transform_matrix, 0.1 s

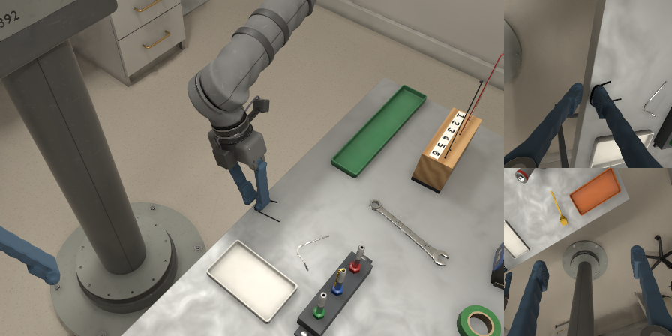R 476 -329 307, 0 0 -100, -36 -93 0, 124. L 485 103 9, 31 0 -95, 95 -1 31, 16. Camera 815 -299 775, -40 47 -79, 77 64 0
right matrix: 0.932 -0.363 0.002 0.476 -0.363 -0.932 0.003 -0.329 0.001 -0.003 -1.000 0.307; gripper: 0.124
left matrix: 0.011 0.950 0.312 0.485 1.000 -0.013 0.004 0.103 0.007 0.312 -0.950 0.009; gripper: 0.016

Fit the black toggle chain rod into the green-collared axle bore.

right matrix: 0.932 -0.363 0.002 0.476 -0.363 -0.932 0.002 -0.329 0.002 -0.002 -1.000 0.307
left matrix: 0.023 0.903 0.430 0.484 1.000 -0.023 -0.005 0.099 0.005 0.430 -0.903 0.008
